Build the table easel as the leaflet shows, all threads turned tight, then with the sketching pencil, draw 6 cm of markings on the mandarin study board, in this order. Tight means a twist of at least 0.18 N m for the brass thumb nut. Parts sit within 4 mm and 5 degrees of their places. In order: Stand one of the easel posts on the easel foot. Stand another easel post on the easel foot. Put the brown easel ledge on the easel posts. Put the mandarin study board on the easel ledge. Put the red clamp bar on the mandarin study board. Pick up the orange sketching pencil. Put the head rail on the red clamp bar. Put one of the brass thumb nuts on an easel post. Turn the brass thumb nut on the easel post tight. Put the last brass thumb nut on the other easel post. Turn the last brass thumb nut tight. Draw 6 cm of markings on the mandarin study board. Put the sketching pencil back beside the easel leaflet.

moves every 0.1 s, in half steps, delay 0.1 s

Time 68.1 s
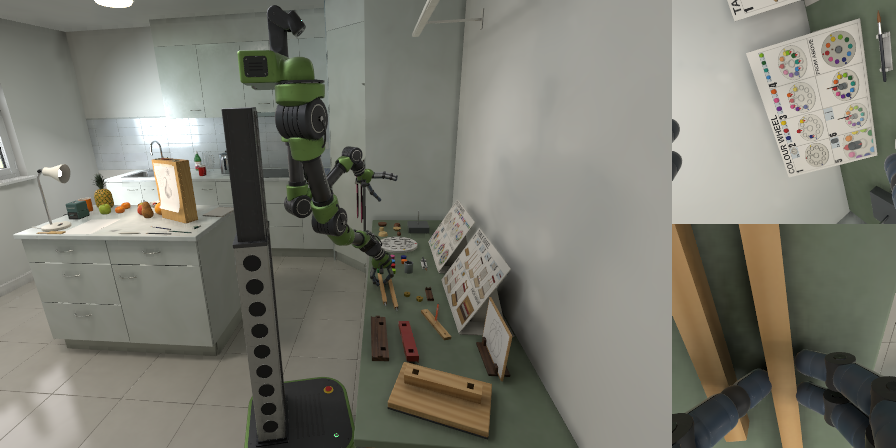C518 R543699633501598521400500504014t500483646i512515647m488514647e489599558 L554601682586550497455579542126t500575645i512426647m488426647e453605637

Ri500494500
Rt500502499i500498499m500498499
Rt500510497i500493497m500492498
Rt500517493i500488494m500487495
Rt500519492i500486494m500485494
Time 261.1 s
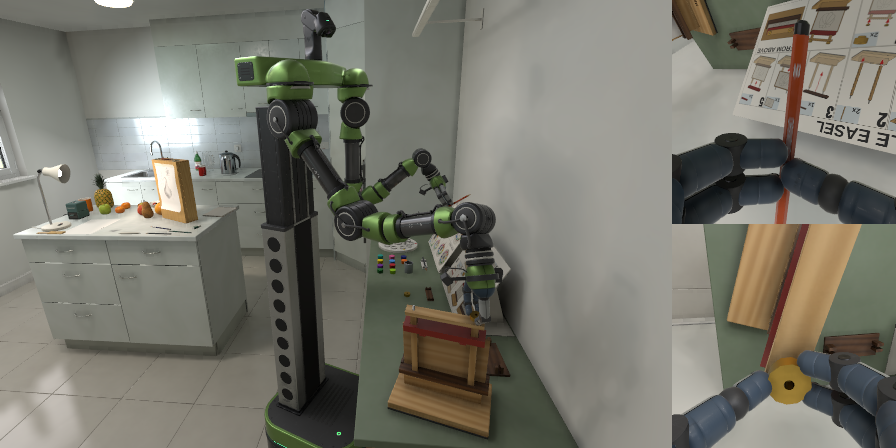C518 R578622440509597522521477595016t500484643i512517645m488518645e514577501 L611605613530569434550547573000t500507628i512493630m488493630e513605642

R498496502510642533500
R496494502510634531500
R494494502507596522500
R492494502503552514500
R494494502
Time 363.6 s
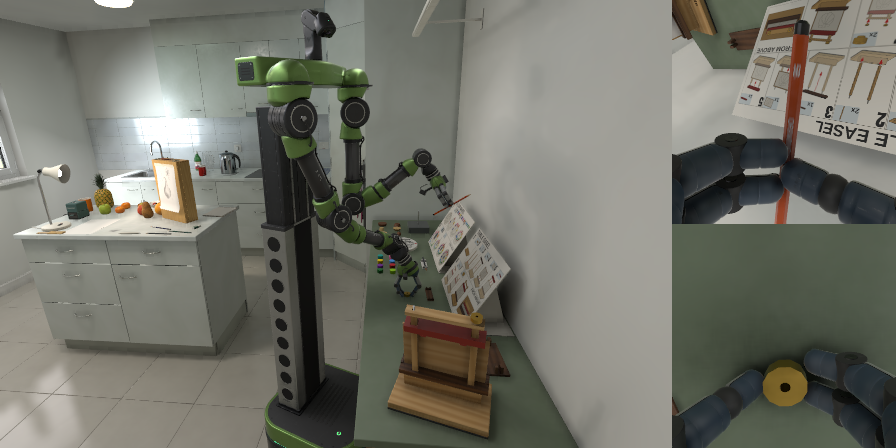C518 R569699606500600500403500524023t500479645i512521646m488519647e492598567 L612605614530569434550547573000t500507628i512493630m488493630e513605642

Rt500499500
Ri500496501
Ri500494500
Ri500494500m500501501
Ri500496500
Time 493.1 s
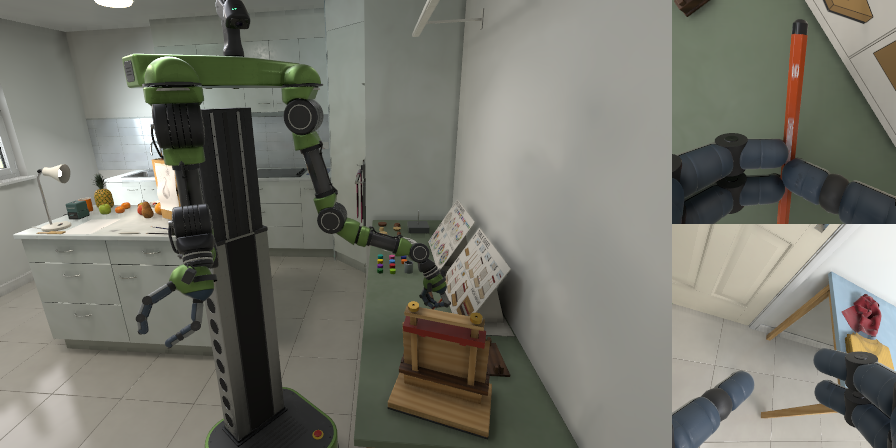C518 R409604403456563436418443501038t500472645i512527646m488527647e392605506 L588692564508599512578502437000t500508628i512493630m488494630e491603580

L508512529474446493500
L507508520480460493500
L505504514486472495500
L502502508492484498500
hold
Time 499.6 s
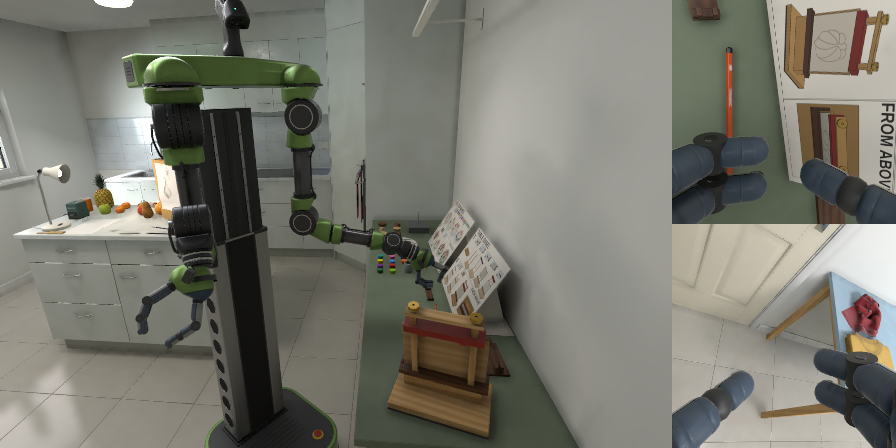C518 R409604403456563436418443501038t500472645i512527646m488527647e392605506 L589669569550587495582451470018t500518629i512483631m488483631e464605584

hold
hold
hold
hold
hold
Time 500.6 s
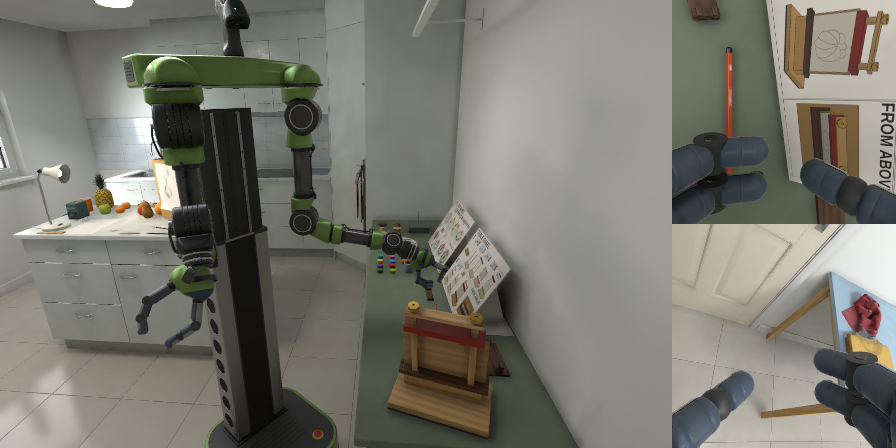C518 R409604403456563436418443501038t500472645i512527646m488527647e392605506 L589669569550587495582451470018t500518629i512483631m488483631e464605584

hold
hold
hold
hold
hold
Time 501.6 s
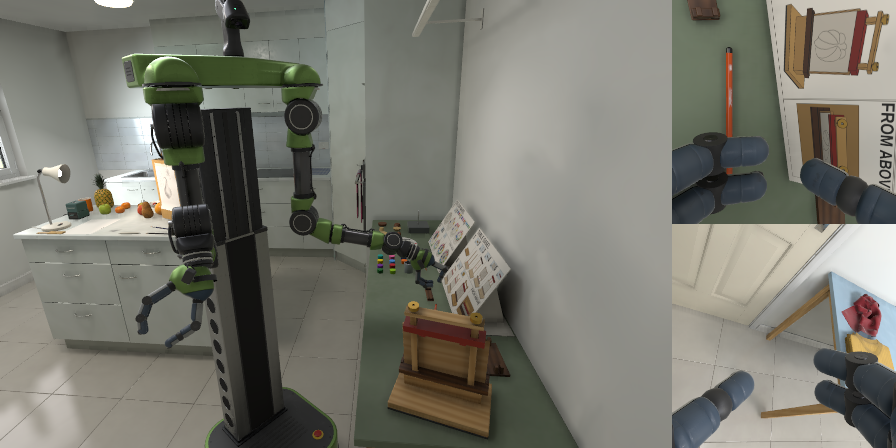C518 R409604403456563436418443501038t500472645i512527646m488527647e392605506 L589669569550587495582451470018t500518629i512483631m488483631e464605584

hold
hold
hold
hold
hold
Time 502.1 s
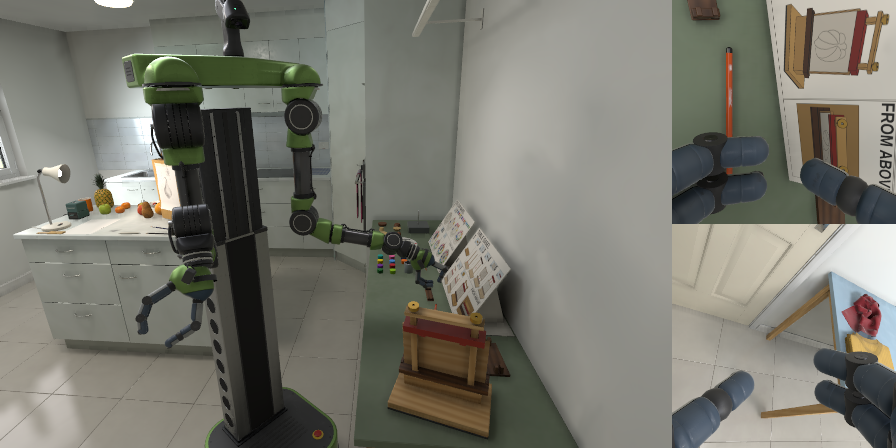C518 R409604403456563436418443501038t500472645i512527646m488527647e392605506 L589669569550587495582451470018t500518629i512483631m488483631e464605584

hold
hold
hold
hold
hold
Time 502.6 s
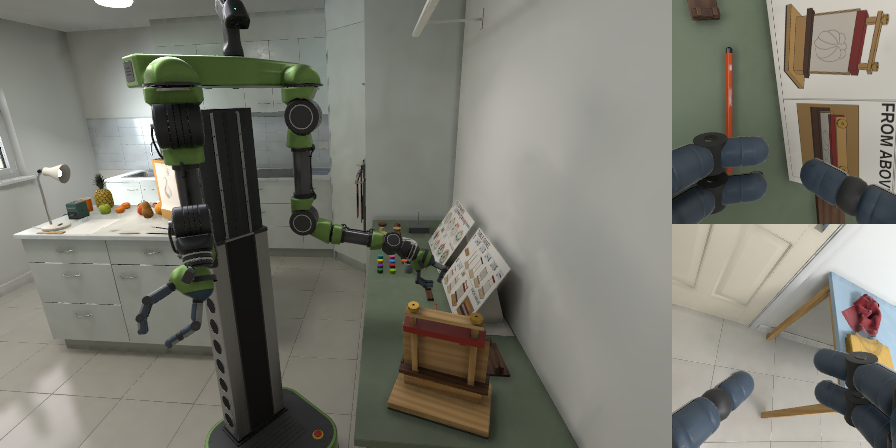C518 R409604403456563436418443501038t500472645i512527646m488527647e392605506 L589669569550587495582451470018t500518629i512483631m488483631e464605584

hold
hold
hold
hold
hold
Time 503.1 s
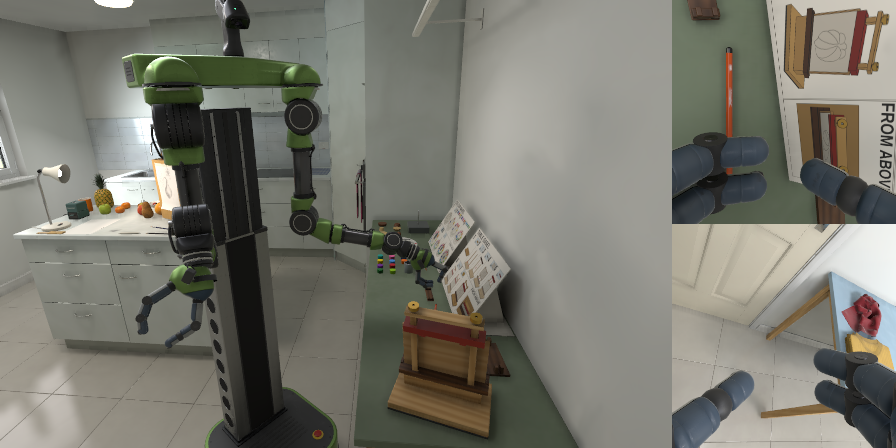C518 R409604403456563436418443501038t500472645i512527646m488527647e392605506 L589669569550587495582451470018t500518629i512483631m488483631e464605584

hold
hold
hold
hold
hold
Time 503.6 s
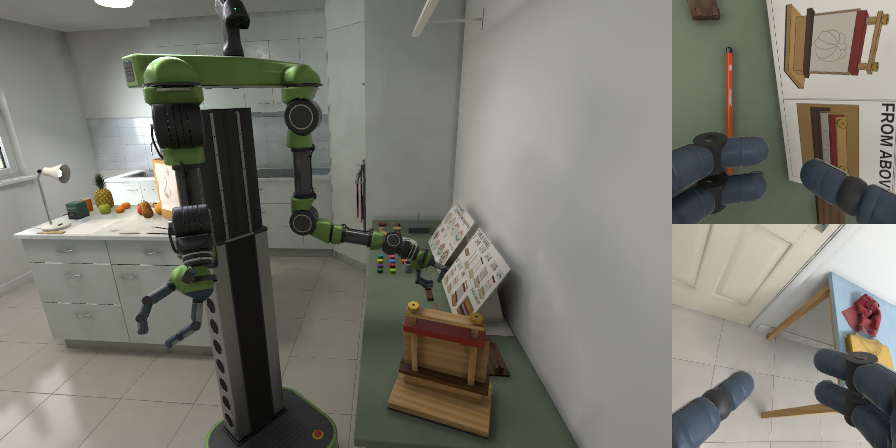C518 R409604403456563436418443501038t500472645i512527646m488527647e392605506 L589669569550587495582451470018t500518629i512483631m488483631e464605584

hold
hold
hold
hold
hold
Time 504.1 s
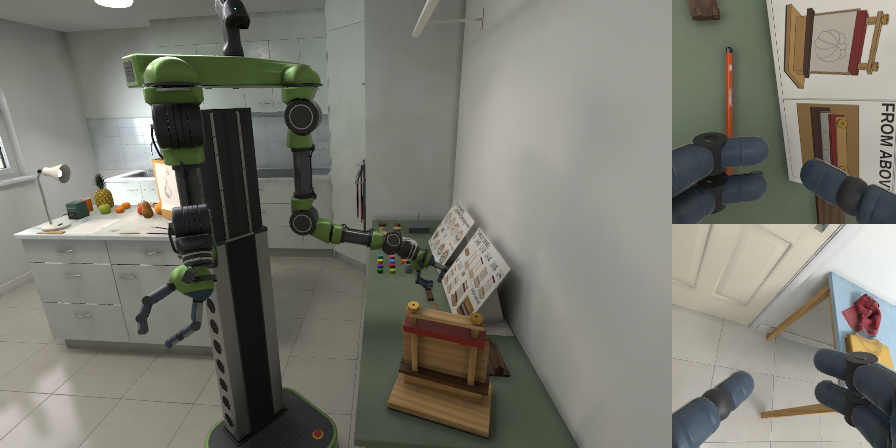C518 R409604403456563436418443501038t500472645i512527646m488527647e392605506 L589669569550587495582451470018t500518629i512483631m488483631e464605584

hold
hold
hold
hold
hold
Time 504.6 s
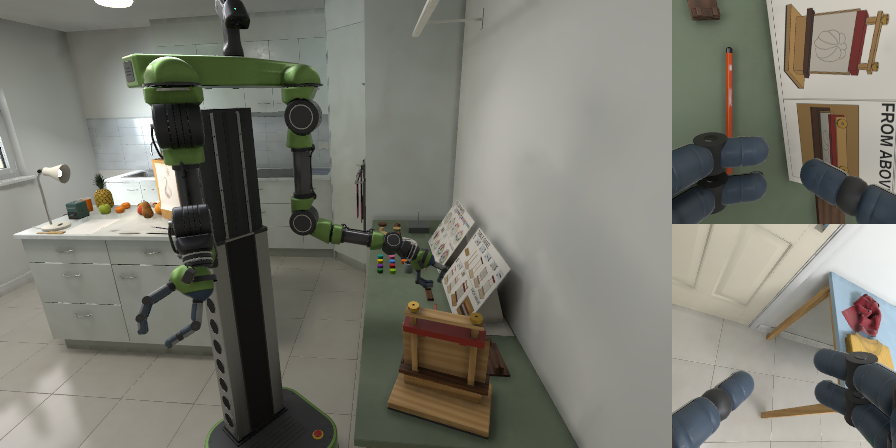C518 R409604403456563436418443501038t500472645i512527646m488527647e392605506 L589669569550587495582451470018t500518629i512483631m488483631e464605584

hold
hold
hold
hold
hold
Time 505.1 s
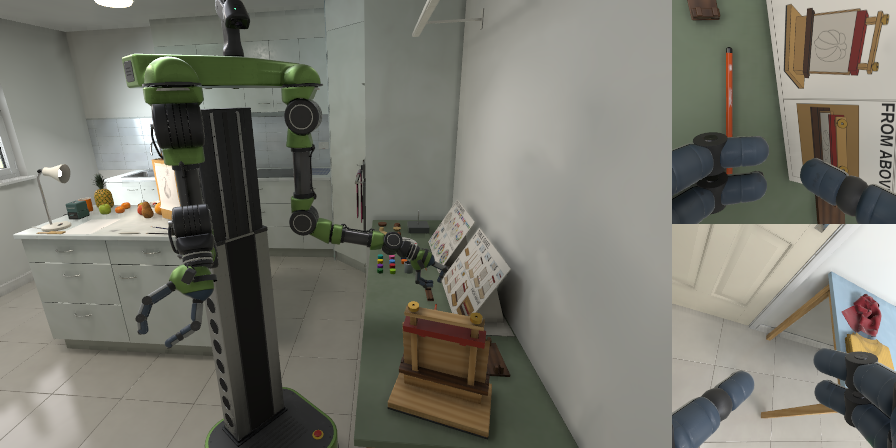C518 R409604403456563436418443501038t500472645i512527646m488527647e392605506 L589669569550587495582451470018t500518629i512483631m488483631e464605584

done
